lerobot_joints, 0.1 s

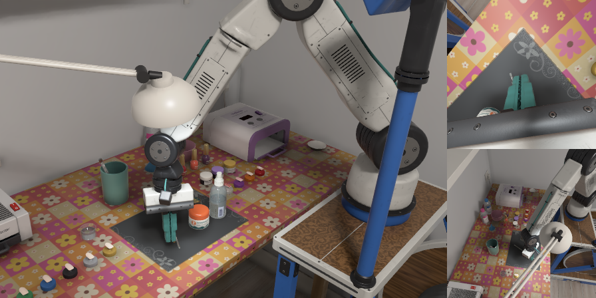R joints -48 34 116 20 34 62, 551 383 34, -17 10 -98, 51 86 0, 2. Camera -125 968 731, 59 -67 -46, -73 -68 4
{"j1.pos": -47.8, "j2.pos": 33.9, "j3.pos": 115.8, "j4.pos": 20.0, "j5.pos": 34.3, "j6.pos": 61.6, "grip.pos": 2}

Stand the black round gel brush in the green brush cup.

{"j1.pos": -46.8, "j2.pos": 29.9, "j3.pos": 114.9, "j4.pos": 20.4, "j5.pos": 38.9, "j6.pos": 61.8, "grip.pos": 3}
